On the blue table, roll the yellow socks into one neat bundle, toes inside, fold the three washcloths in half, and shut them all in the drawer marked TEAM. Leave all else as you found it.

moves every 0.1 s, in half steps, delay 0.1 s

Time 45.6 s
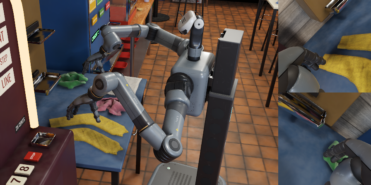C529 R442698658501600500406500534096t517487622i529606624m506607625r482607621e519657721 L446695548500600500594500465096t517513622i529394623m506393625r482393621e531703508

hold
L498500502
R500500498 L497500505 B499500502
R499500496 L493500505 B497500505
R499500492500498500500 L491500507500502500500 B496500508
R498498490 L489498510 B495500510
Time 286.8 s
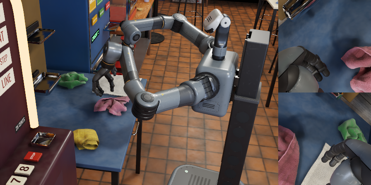C529 R480696662525597497405525519076t517499624i528591625m506593624r483593621e556642722 L463695611534594495593466488035t517478623i526427624m506425624r485427621e507668529

R532524460509514531500t500514500i499487500m500488500r501488500 L471522521502500510500m500504501
R531526463509514531500t500513500i499488500m500488500r501488500 L471522519502500510500t501491498i500504499m500502499
R525526466507514531500t500511500i499493500m500494500r500495500 L475524518500502510500t500500501i500501500m500501500
R521528468509514531500t500502500i500495500m500495500r500495500 L479524518502502512500t500501501
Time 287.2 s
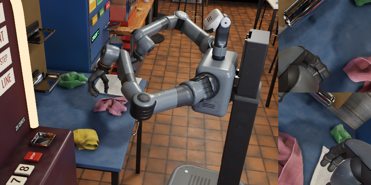C529 R487703654498600503405498531043t517517624i526577625m506576624r485576621e557638720 L456700616526596497596473487024t517472623i525432624m506431624r485431621e504672534

R518528471511514531500t500502500i500496500m500497500r500497500 L483526519502500512500
R514528471511514531500t500499500i500499500m500500501 L484526517502500510500t500502500i500499500
R510528472513514530500t500508499i500495500m500498500 L486528516502500510500
R508530474515516528500t500501500i500499500m500499500 L486530516502500510500
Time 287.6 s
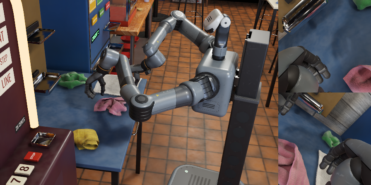C529 R490708648479597510411476538037t517519624i526573625m506573625r485573621e551637713 L452705619520598497597480487027t517475624i525431625m506431625r485431621e503674535

R506530477517516528500t500506499i500496499m500497499 L488532516502500510500
R506530477517514528500t500499500i500501500m500499500 L490532514502500510500
R506532477517514528500e461508405 L492534513501500508500
R507532479517514528500e467506396 L494534513501500508500
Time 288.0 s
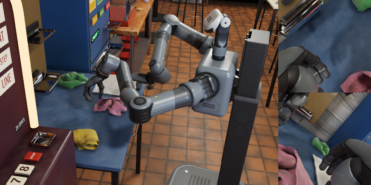C529 R491714644461589525423454543030t517524623i526570624m506571624r485572621e541639697 L449712623513599499598487486028t517475624i526431625m506431625r485431621e503678536

R505528483517514528500i500501500m500501500e476510399 L496534511502500510500
R504526485514512524500e484512409 L498532511499500508500
R502520489511510517500e491512429 L500524510501500506500
R501514494508506513500e496510450 L501518506501500504500
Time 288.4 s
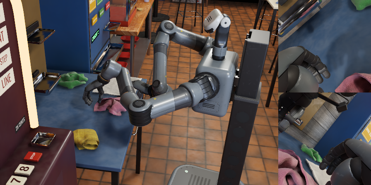C529 R491720640447575539439434544033t517522623i526572625m506572625r485572621e536641676 L448719625507600499599493487028t517475624i526431625m506431625r485431621e503681537

R502508498e500506472 L500510502
Re499502496
hold
hold
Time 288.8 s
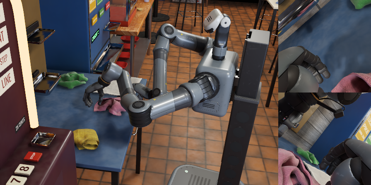C529 R491722640444571543444429543033t517522623i526572625m506572624r485572621e535643670 L447722626505600500599495487028t517475624i526431625m506431625r485431621e503682538

R500504500e501496494 L500504500
R500508500e502494488 L500508500
R500510500498500498500e502496489 L500512500
R498512500497500496500e502496489 L500516500
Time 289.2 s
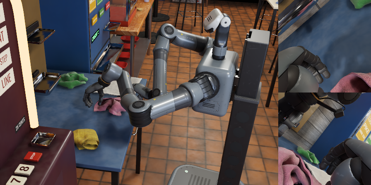C529 R491723640444571543444429543033t517522623i526572625m506572624r485572621e535642668 L447723626505600500599495487028t517475624i526431625m506431625r485431621e503683538

R498514502497500496500e501500494 L498518500
R496514503497500496500 L498518500
R496510503497500496500 L500518500
R495506505497500496500 L500516500
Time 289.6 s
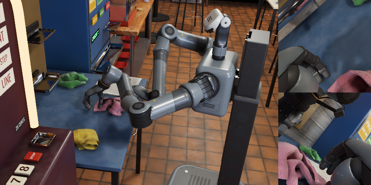C529 R491726640446573541442432544033t517522623i526572625m506572624r485572621e535642667 L447726626505600500599495487028t517475624i526431625m506431625r485431621e503684538

R493504507 L500514500
R489504510 L500512500
R487502510 L500510500
R487502510 L500508500
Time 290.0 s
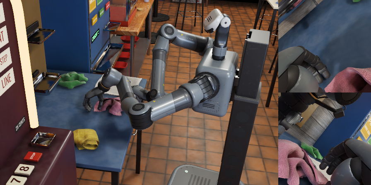C529 R489727642447574541441433545033t517522623i526572625m506572624r485572621e535642669 L447730626505600500599495487028t517475624i526431625m506431625r485431621e504686538

R489500510 L500506500
R491500507 L500506500
hold
hold
